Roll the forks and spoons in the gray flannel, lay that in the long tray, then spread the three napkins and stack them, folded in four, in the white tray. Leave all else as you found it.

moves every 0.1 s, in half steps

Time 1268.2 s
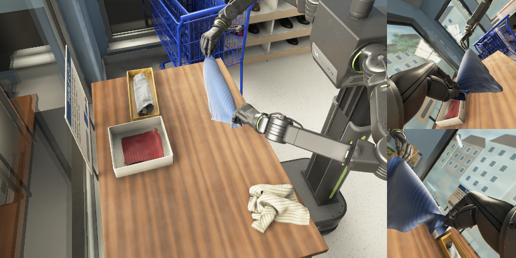C546 R512693545476586455444450434000t513530606i516542605m502540606r489539602l477540591e591652626 L537693447472587541549550429000t513469605i521462604m505461606r489462603l476460592e624661378

hold
hold
hold
R504500501 L504500501
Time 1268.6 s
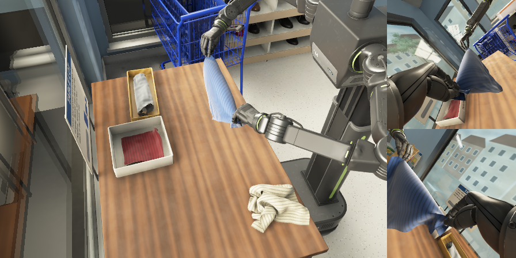C546 R512693545476586455444450434000t513530606i516542605m502540606r489539602l477540591e591652626 L537693447472587541549550429000t513469605i521462604m505461606r489462603l476460592e624661378

R506502502 L506502502
R510506503 L510504503
R514508502 L514508502
R520510503 L520510503
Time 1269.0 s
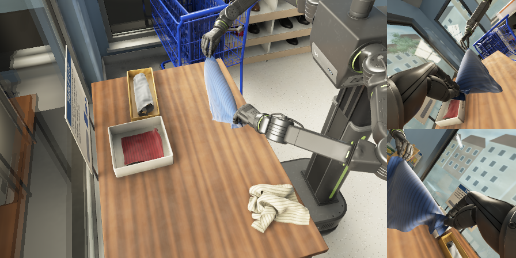C546 R512694545476586455444450434000t513530606i516542605m502540606r489539602l477540591e591652626 L538694448472587541549550429000t513469605i521462604m505461606r489462603l476460592e625661378

R522510504 L522512504
R523512506 L523512506
R523514506 L523514506
R523514506 L523514506
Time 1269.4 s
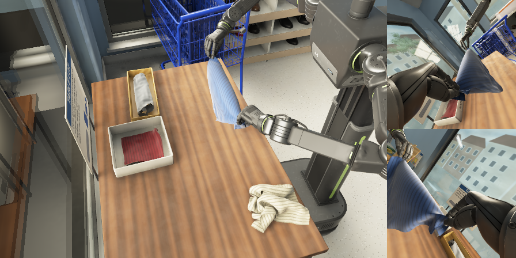C546 R516697546475586455444450434000t513530606i516542605m502540606r489539602l477540591e594652627 L541697448472587541549550429000t513469605i521462604m505461606r489462603l476460592e627661377

R523514506 L524514504
R521514506 L524514504
R521514506 L522514504
R523514506 L523514506
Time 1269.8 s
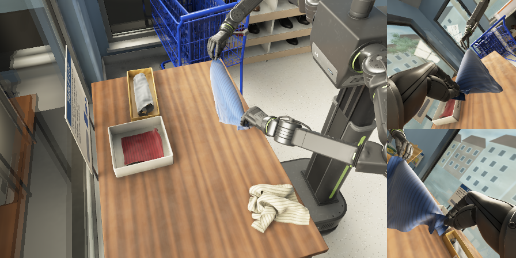C546 R520699547476586455444450434000t513530606i516542605m502540606r489539602l477540591e596652628 L545699449472587541549550429000t513469605i521462604m505461606r489462603l476460592e630661377

R523514506 L523514506
R521514506 L519514505
R517516505 L516516502
R510520503 L512520501
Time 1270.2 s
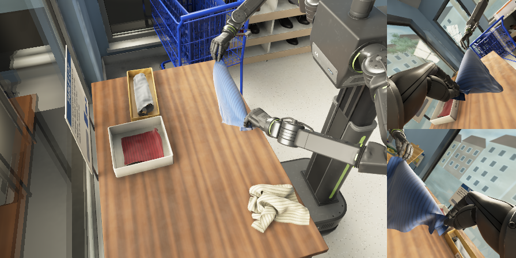C546 R523702548475586455444450434000t513530606i516542605m502540606r489539602l477540591e598652629 L548702450472587541549550429000t513469605i521462604m505461606r489462603l476460592e632661377

R504524501 L506524500
R498526499 L498526499
R496528499 L494528498
R492530498 L490528497
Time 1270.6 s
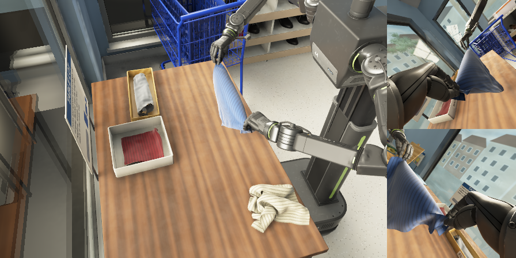C546 R522706548476586455444450434000t513530606i516542605m502540606r489539602l477540591e597653628 L547707450472587542549550429000t513469605i521462604m505461606r489462603l476460592e631663377

R488530497502500501500 L488530497500498500500
R483532495 L483532495498494499500
R477534494502500499500 L477534494498492499500
R472536490502500499500 L473536493497490497500
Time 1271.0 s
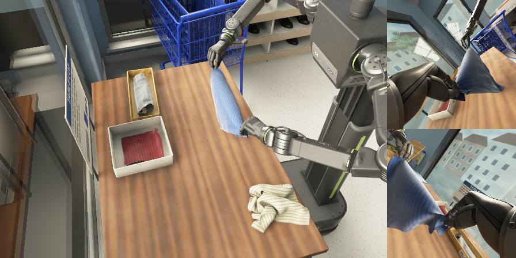C546 R519712547476587456444451433000t513530606i516542605m502540606r489539602l477540591e593656627 L544712449471587540551550430000t513469605i521462604m505461606r489462603l476460592e629666378

R467538491503500497500 L467538491497488497500
R465538491 L467538491497488497500
R465540491505500497500e466536478 L465538491497486497500
R466540489 L465538491496486499500
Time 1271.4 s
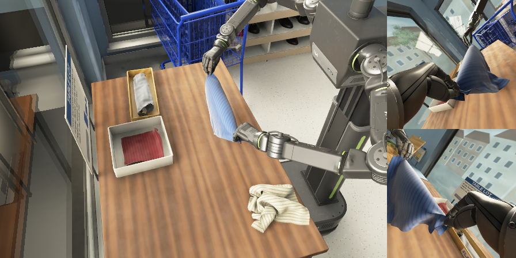C546 R513719545478588457443453432000t513530606i516542605m502540606r489539602l477540591e587660623 L538719448470588537557547433000t513469605i521462604m505461606r489462603l476460592e624669379

R466538489505500497500 L465538493496486499500
R465538491 L467538493496486499500
R465538491504502499500 L465540493497486497500
R465540491504502499500e472540472 L465540491497486497500
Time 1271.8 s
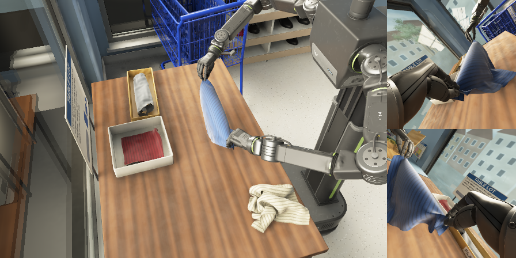C546 R506726543479589459443455432000t513530606i516542605m502540606r489539602l477540591e582666619 L531726447469589533563545437000t513469605i521462604m505461606r489462603l476460592e619671381

R466538489e473542470 L465538491497488497500
R466538489503500497500e475544468 L467538491497488497500
R468538489 L467538491496490499500
R469538492502500499500 L469538494496492499500
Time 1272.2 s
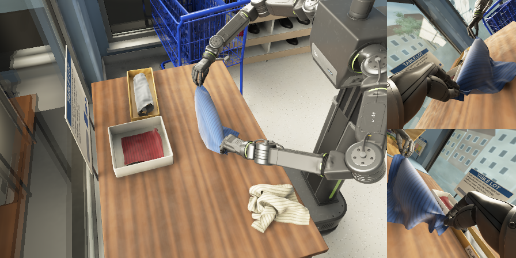C546 R500732541481590460442457431000t513530606i516542605m502540606r489539602l477540591e578673615 L525732445468590529567543440000t513469605i521462604m505461606r489462603l476460592e614674384

R471538492 L469538492498494499500
R471538492 L473538493
R474538491 L473538493
R474536491 L475538493
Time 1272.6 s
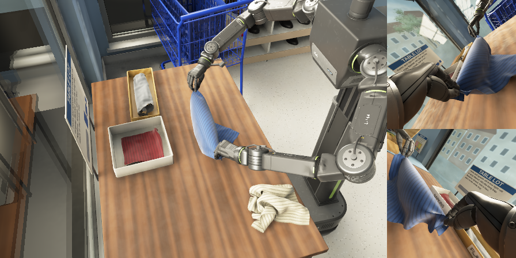C546 R495739540481590461442457431000t513530606i516542605m502540606r489539602l477540591e575679609 L520739444468590528568543441000t513469605i521462604m505461606r489462603l476460592e611680388

R474536491 L473538493
R474536491 L473538493
R474538491 L473538493
R474538491 L475538493
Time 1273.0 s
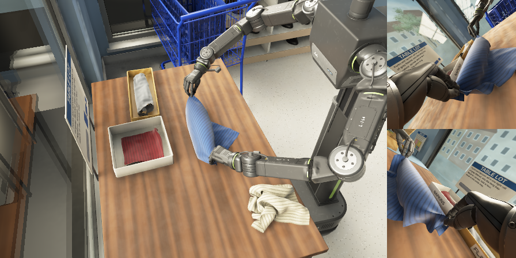C546 R490745539481590461442457431000t513530606i516542605m502540606r489539602l477540591e572685603 L515746443468590528568543441000t513469605i521462604m505461606r489462603l476460592e609687393

R474538491 L473536493
R474536491502502501500 L472536495
R475538491 L472538495
R473536493 L472538495
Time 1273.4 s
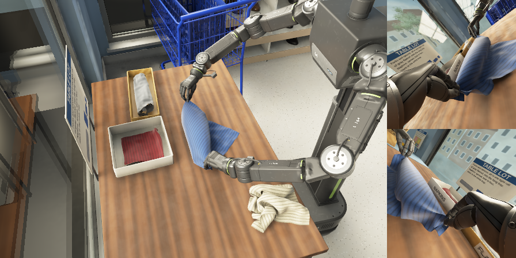C546 R486752537481590461442458431000t513530606i516542605m502540606r489539602l477540591e569690595 L510752442468590529568543441000t513469605i521462604m505461606r489462603l476460592e606692399

R473536493 L473536493
R475534493 L477534494
R479530492e485524434 L481530495
R487522494 L486522498
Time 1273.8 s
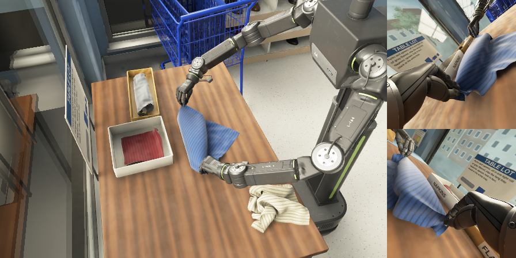C546 R481758536481590461442458431000t513530606i516542605m502540606r489539602l477540591e566694586 L506758441468590529568543441000t513469605i521462604m505461606r489462603l476460592e602697406

R493516496 L490514499
R499508498
hold
hold
L502498499
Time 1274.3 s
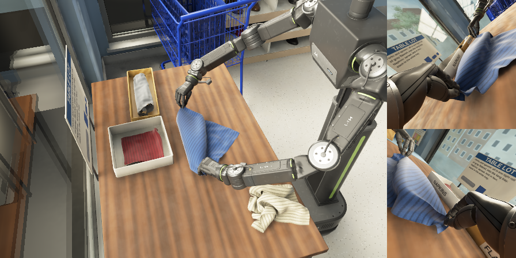C546 R480759535481590461442458431000t513530606i516542605m502540606r489539602l477540591e565696581 L505760441468590528568543441000t513469605i521462604m505461606r489462603l476460592e600698409

hold
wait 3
Ri500487494m502493496l500501500
Rt501514494i501497498m502501498r499508501l498507502 L502498501
Rt500495499i501513502m500516501r499520502l497517502
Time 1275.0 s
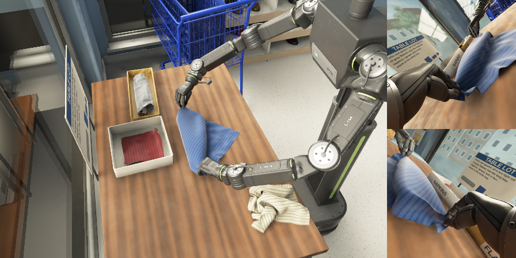C546 R480759535481590462441458431000t513531605i518543606m502541606r489540602l477541592e565696581 L505760441468590528569543441000t513469605i521462604m505461606r489462603l476460592e600698409

Rt499482499i499520500m501524499r499524500l500526500
Rt499478499i500522499m501520499r501519499
Rt500484500m501513499
Rt500494500r501505499l501505499
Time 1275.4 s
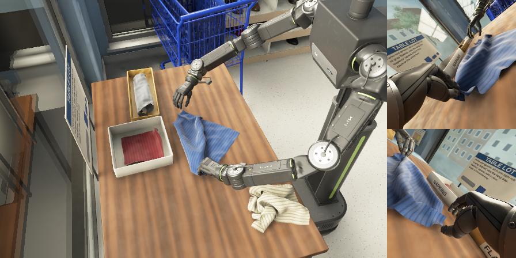C546 R480760535481590462441458431035t512515604i518563605m503563605r488563603l476565592e565696581 L505760441468590528569543441000t513469605i521462604m505461606r489462603l476460592e600698409

Ri500502500r501503500
hold
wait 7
R504494501
R503490503
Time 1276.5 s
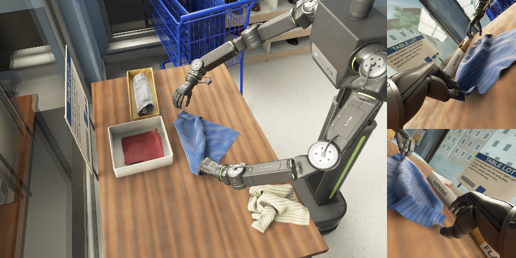C546 R480759535481590462441458431042t513512604i518567605m503567605r490567602l477568592e565696581 L505760441468590528569543441000t513469605i521462604m505461606r489462603l476460592e600698409

R502484507
R504476509
R505468514
R507464514
